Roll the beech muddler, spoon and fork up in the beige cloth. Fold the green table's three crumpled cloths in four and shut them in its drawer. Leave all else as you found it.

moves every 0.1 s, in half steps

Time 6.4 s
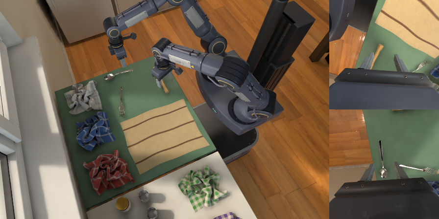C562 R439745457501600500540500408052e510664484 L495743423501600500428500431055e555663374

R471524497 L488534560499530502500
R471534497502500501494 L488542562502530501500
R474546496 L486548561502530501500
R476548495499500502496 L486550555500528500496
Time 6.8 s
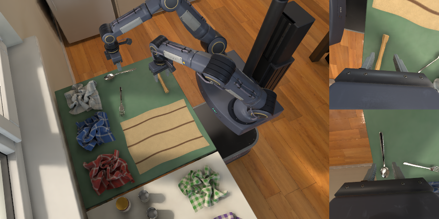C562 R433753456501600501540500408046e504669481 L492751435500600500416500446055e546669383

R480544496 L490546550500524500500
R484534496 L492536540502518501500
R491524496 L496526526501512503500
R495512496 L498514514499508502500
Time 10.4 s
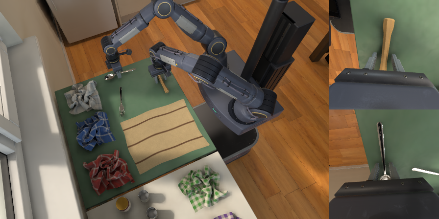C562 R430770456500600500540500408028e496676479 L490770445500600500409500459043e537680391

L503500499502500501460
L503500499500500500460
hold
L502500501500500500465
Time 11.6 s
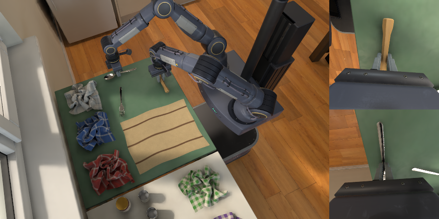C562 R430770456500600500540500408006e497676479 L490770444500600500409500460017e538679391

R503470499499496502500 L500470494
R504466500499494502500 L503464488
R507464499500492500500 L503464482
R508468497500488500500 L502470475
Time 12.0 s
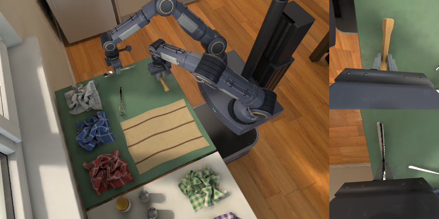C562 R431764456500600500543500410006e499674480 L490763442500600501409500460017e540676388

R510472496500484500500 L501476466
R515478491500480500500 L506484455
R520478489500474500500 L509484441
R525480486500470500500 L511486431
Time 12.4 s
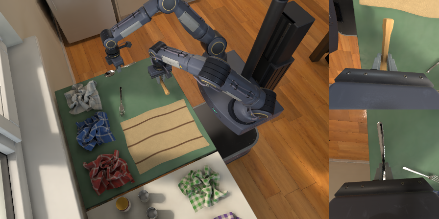C562 R433759455500600499554500416006e502671481 L490759435500600501409500459017e543672381

R529482486500466500500 L511488425
R530484484500464500500 L514490419
R533486483500464500500 L514490417e524486441
R534488481500462500500 L514492417
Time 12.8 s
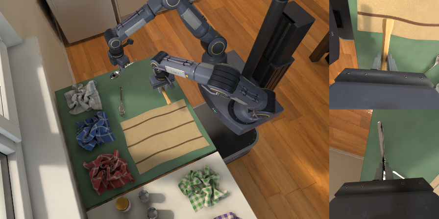C562 R438756452500600499574500433006e506668483 L493757418500600501409500460017e549668369

R533490483500464500500 L514494424
R533490483500464500500 L512496427
R533492483500466500500 L510496433
R531494482500468500500 L509500437
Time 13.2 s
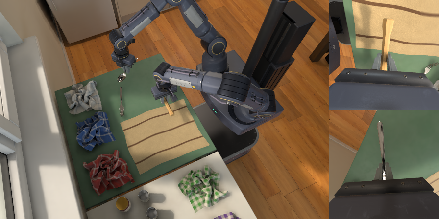C562 R446754448500600500591500458006e509665484 L496756401500600501409500460017e555666360

R530494484500468500500 L509502437
R533494483500466500500 L509504435
R535496482500466500500 L511504435
R535496482500466500500 L510506437
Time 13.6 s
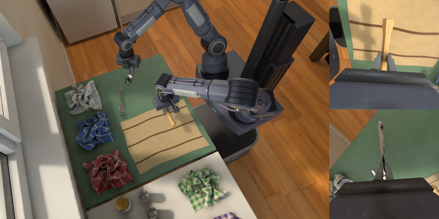C562 R453753444500600500598500482006e512663486 L498757387500600501409500460017e560665353

R534496481500466500500 L508508443
R534496481500468500500 L507510447
R534496481500468500500 L507512451
R533496483500470500500 L507512457
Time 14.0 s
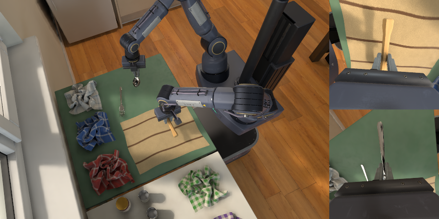C562 R460753441500600500600500506006e515661486 L499760375500600501409500460017e564665349

R531496482499472502500 L505512465
R528498483500474500500 L506514474
R528498483500476500500 L506516481
R526498483500478500500 L503520488
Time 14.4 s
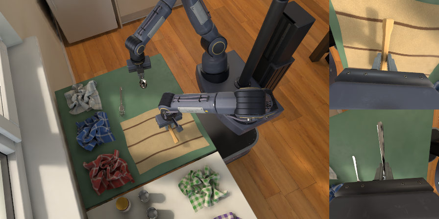C562 R466753437500600500597500526006e517660487 L500763369500600501409500459017e565666346

R526498483500480500500 L504526491
R521498485500484500500 L503526493
R518498488500486500500 L502520496
R512498492 L501514498
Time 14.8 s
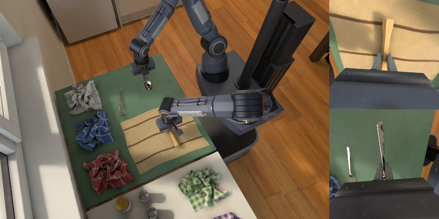C562 R470753434500600500592500538006e517659487 L500768368500600501409500460017e563667345

R508500497498496499500 L502508501
L502502501
R503498499
hold
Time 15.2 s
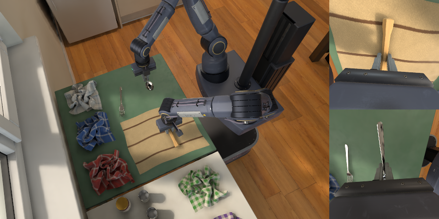C562 R471753433500600499592500540006e518659487 L500769368500600501409500459017e562668345

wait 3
R502498501
hold
R504498502
hold
hold
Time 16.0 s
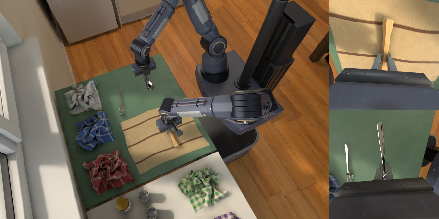C562 R471753433500600499592500540006e518659487 L500769368500600501409500459017e562668345

hold
L502500501
L502502501
L502502501
L502502501
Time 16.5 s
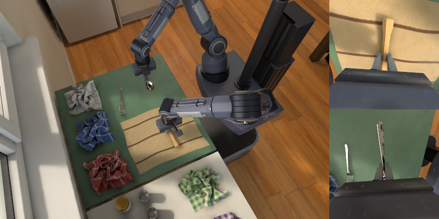C562 R471753433500600499592500540006e518659487 L500770368500600500409500459017e562668345

L502502501
L502498501
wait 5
L500500500500500500517
hold
hold
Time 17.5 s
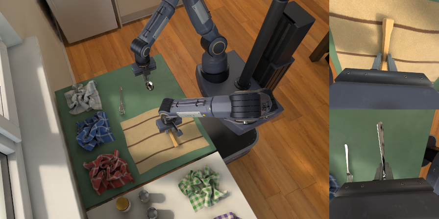C562 R471753433500600499592500540006e518659487 L500770368500600501409500459017e562668345

hold
hold
hold
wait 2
R503498497 L503494499
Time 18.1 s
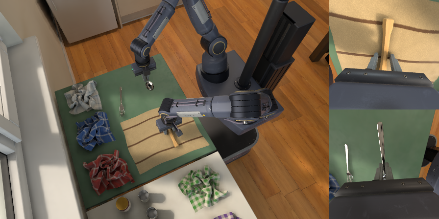C562 R471753433500600499592500540006e518659487 L500770368500600501409500459033e562668345

R505498493 L503488499
R509496489 L502480501
R512496481 L502472501
R517496468 L504466500
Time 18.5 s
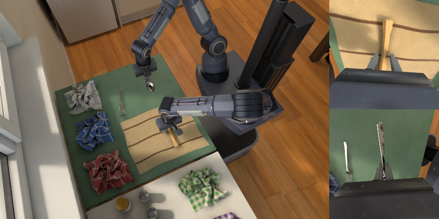C562 R473753431500600499592500540006e518659486 L500766368500600501409500459034e564667345

R524498458 L505464498
R530498447 L514466493
R536500437 L523472486
R543502427 L537476474
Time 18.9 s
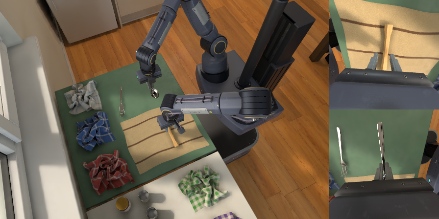C562 R479753420500600499592500540006e516660480 L503759366500600501409500460034e569664345

R548502418 L549478466
R553502412 L558480459
R553504412 L563482457
R552506415 L565484457
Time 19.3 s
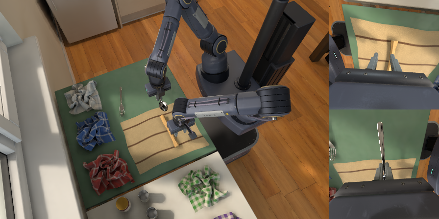C562 R490754402500600500592500540006e513661469 L514755358500600501409500460034e582659344

R548508418 L564488459500500500504
R544510423 L561492462
R540512428 L557494465
R537516431 L556494469
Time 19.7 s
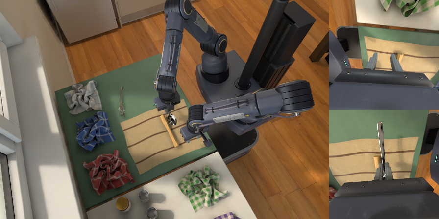C562 R500756385500600500592500540006e512664455 L528753350499600501409500460038e596656346

R536522433 L558496470
R533528440 L554496473
R525528454 L546496478
R516526472 L531498487498500499505
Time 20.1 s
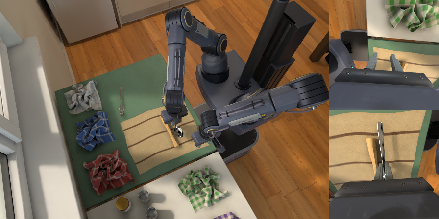C562 R507762372500600500592500540006e512669443 L539753344499600501409500459038e606654349

R508524486 L517500494
R504524495 L510500497
R503522499 L507500499
R502518501 L506500500500500500497
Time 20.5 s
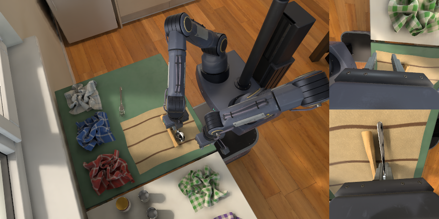C562 R508767370500600500592500540006e512671439 L541753343500600500409500460043e608653351

R501514503 L504500502
R501510503
R499504502 L501500503
hold
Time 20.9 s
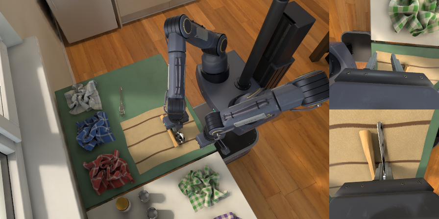C562 R508770370500600499592500540006e511672438 L542753342500600500409500460040e608653351

L501500503
R502498501
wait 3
R500500504
L501498503
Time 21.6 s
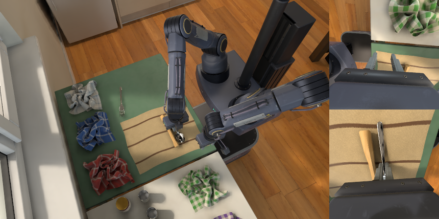C562 R508770370500600499592500540006e511672438 L542754342500600500409500460040e608653351

hold
hold
R501498503500500500514
R501498503500500500511
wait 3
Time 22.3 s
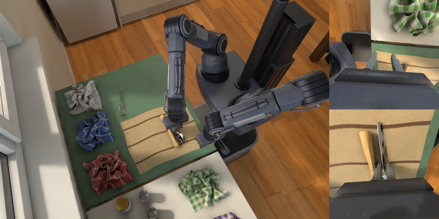C562 R508770370500600499592500540018e511672439 L542753343500600500409500460040e608653351

hold
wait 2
R500494500
R500488500
R501478503
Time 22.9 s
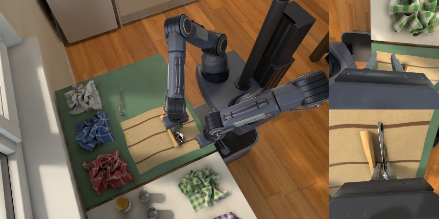C562 R508769370500600500592500540017e511672439 L542753343500600500409500460040e608653351

R500470504
R500464504
R498464504500500500505
R489466511500502500500
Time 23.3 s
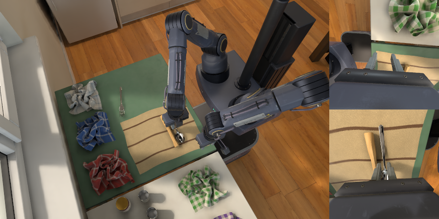C562 R507762370500600499592500540017e513669441 L542753343500600500409500460040e608653351

R474470517500504500507
R451472530500506500500
R432476539500508500511
R418478548500510500500
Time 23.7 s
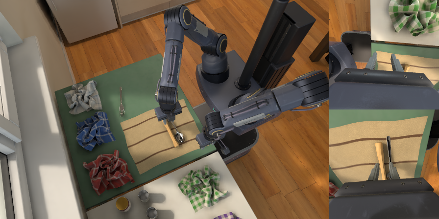C562 R498756376500600499593500536028e511668447 L542753343500600500409500460040e608653351

R410480552500510500503
R409484554502510501500
R409488554502510501500
R419494551500510500500
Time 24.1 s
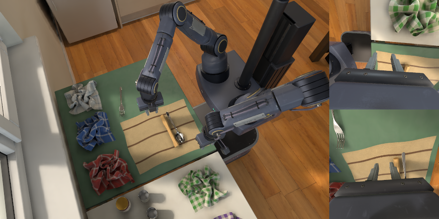C562 R478753386500600500596500529031e506669455 L542753343500600500409500460040e608653351

R426498548499508502500
R426502548499508502500
R426502550500508500500
R425506551500508500500
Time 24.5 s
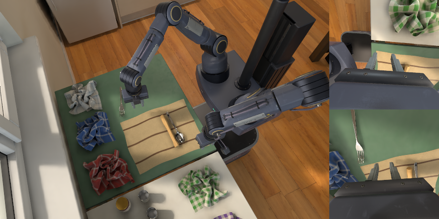C562 R461753396501600500597500523031e502672459 L542753343500600500409500460040e608653351

R430506549501508503500
R431508547501508503500
R438508542500506500500
R449510535500506500500
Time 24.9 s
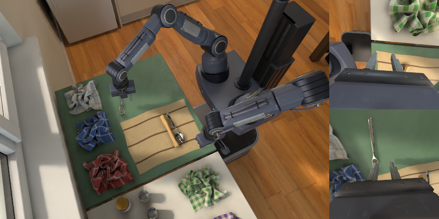C562 R448755404500600500598500518031e497676461 L542753343500600500409500460040e608653351

R457512530500506500500
R470516520
R477520514499504502500
R485522509
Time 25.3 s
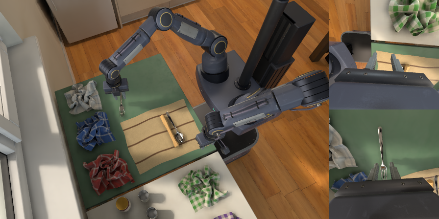C562 R439758409501600500599499515031e494680462 L542753343500600500409500460040e608653351

R493520506
R497514503
R499508502
R502504501
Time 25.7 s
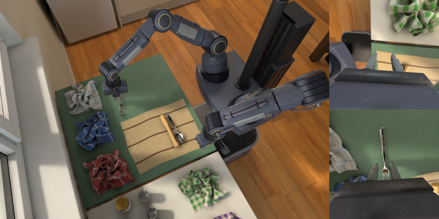C562 R437762410500600500599500514031e493682462 L542753343500600500409500460040e608653351

hold
hold
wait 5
R502500501
R502504501500500500503
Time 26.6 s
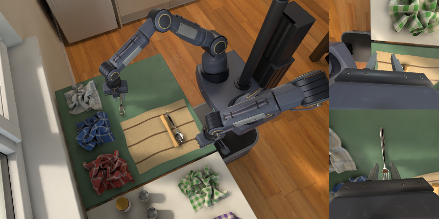C562 R437763410500600500599500514031e493682462 L542753343500600500409500460040e608653351

R502510501
R502514501500502500495
R502518501
R502522501500502500493
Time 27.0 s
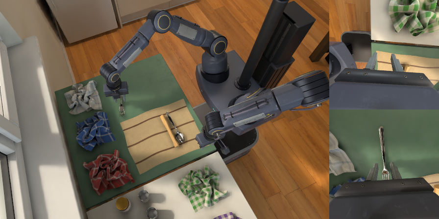C562 R437766410500600500599500513034e492683461 L542753343500600500409500460040e608653351

R502522501
R504518502
R502510501
R502506501
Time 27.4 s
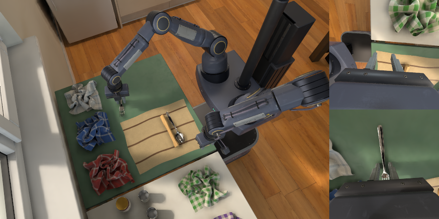C562 R438770410500600500599500512024e491684461 L542753343500600500409500460040e608653351

hold
hold
hold
R501498503500500500476
hold
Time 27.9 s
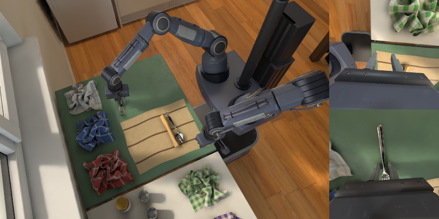C562 R438770410500600500599500512024e491684461 L542753343500600500409500460040e608653351

hold
hold
hold
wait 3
R502494501e497504503
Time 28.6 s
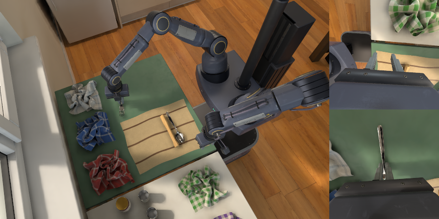C562 R438770410500600500599500512006e491684461 L542753343500600500409500460040e608653351

R502486501e498502504
R502476501e502496501
R503468499e506490500
R507462499e508488501
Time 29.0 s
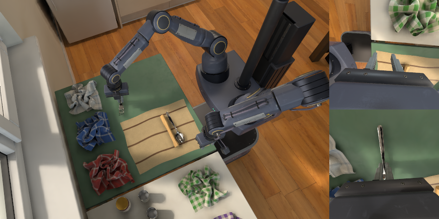C562 R438767410500600500599500512006e492683462 L542753343500600500409500460040e608653351

R512460496
R519464490
R531470482500498500500
R549474470500494500500
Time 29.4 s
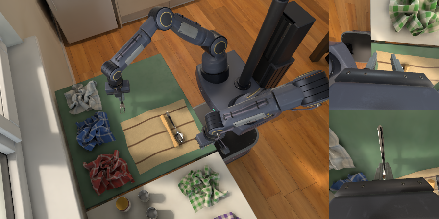C562 R441759409500600500599500513006e495679462 L542753343500600500409500460040e608653351

R564476459500490500500
R577476449500488500500
R587480445500488500500
R593484443500488500500
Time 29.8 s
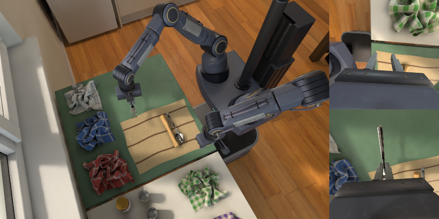C562 R457754398500600500598500521006e501673460 L542753343500600500409500460040e608653351

R590488444501488498500
R586492449501488498500
R580496453500490500500
R579500454500490500500
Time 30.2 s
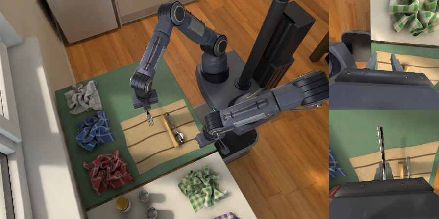C562 R474753388500600501596500528006e506669455 L542753343500600500409500460040e608653351

R581502455500490500500
R583506456498490499500
R580506457498490499500
R577508460500492500500
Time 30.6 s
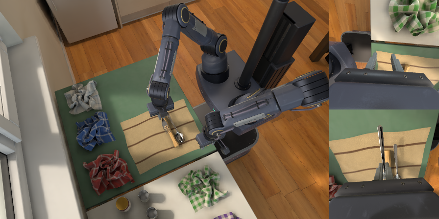C562 R491754379500600500594500535006e510668449 L542753343500600500409500460040e608653351

R569510463500494500500
R554512473500494500500
R539514479
R525518486
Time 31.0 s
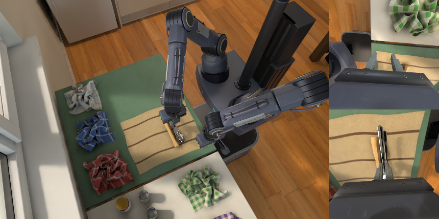C562 R505757371499600501592500540006e514668443 L542753343500600500409500460040e608653351

R516524492
R510524496498500499500
R507520499
R502514501
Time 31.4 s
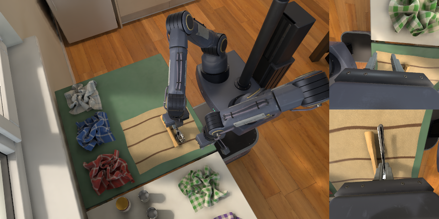C562 R508762370500600500592500540006e513670440 L542753343500600500409500460040e608653351

R501510503
hold
hold
hold
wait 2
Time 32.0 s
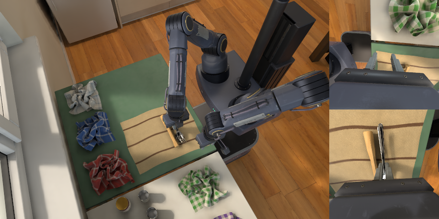C562 R508764370500600500592500540006e513670440 L542753343500600500409500460040e608653351

R501500503
R500502504
R500504506
R500506506
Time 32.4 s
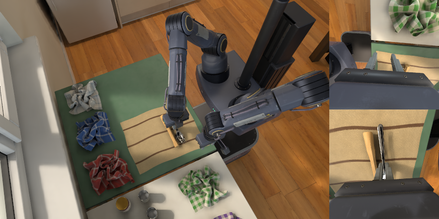C562 R508764370500600500592500540006e513670440 L542753343500600500409500460040e608653351

R500506504
R500506504
R500506504
R500508504
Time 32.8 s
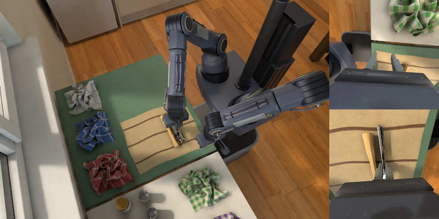C562 R508766371500600500592500540006e513670440 L542753343500600500409500460040e608653351

R499508502
R499508502
R501498503
hold
